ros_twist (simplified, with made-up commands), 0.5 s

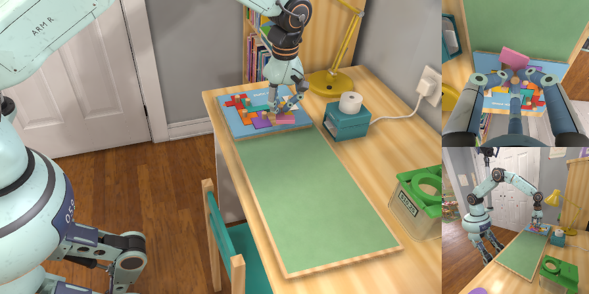R 572 169 93, 0 0 -100, -95 30 0, 7, tips 0 -12 145, 10 6 145, -10 6 145. Base. Camera 324 -545 641, 9 73 -68, 99 -16 -4

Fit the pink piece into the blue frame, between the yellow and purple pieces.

twist: {linear: {x: -0.014, y: 0.065, z: -0.029}, angular: {x: -0.01, y: 0.01, z: 0.51}}
gripper: {position: 0.000}
thumb: {thumb_x: 0.000, thumb_y: 0.000, thumb_z: 0.000}
index: {index_x: 0.000, index_y: 0.000, index_z: 0.000}
middle: {middle_x: -0.001, middle_y: -0.003, middle_z: 0.000}
cmd_vel: {linear: {x: 0.000, y: 0.000}, angular: {z: 0.000}}
